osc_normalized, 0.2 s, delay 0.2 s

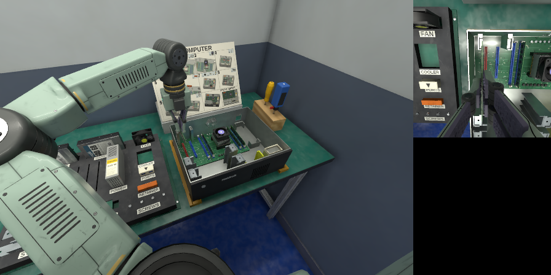R 695 -103 127, -1 1 -100, 1 -100 -1, 2. Base. Camera 233 -30 513, 67 -26 -69, -36 -93 0

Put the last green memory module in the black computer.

[0.005, -0.174, -0.191, 0.000, 0.000, 0.000, 1.00, 0.000, 0.000, 0.000]
